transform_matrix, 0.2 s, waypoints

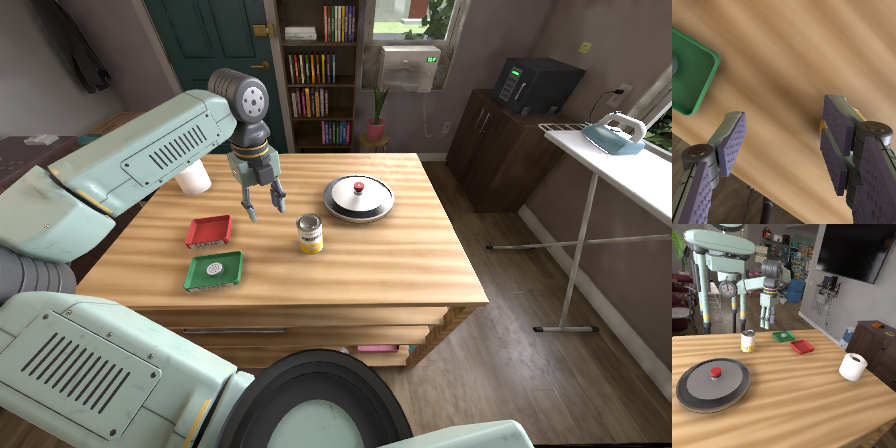R 663 73 149, 2 5 -100, 50 -87 -4, 55. Base. Camera 235 -15 521, 67 -13 -73, -19 -98 0
matrix: 0.868 0.496 0.018 0.663 0.494 -0.868 0.052 0.073 0.041 -0.036 -0.999 0.149; gripper: 0.055
base: 0.000 0.000 0.000

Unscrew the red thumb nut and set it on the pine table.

matrix: 0.982 0.189 0.019 0.684 0.188 -0.981 0.041 0.034 0.026 -0.037 -0.999 0.147
